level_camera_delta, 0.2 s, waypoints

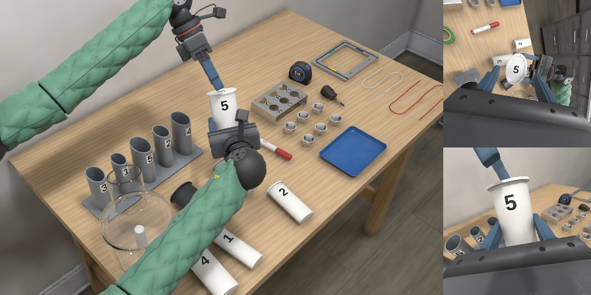R 12 780 858, -18 22 96, 97 -9 20, 63. L -13 692 896, 45 82 -36, 14 -46 -88, 70. Camera 982, 0 71 70, 100 0 0

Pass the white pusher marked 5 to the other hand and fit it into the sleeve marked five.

R500500500500500500490 L508514497500501500500
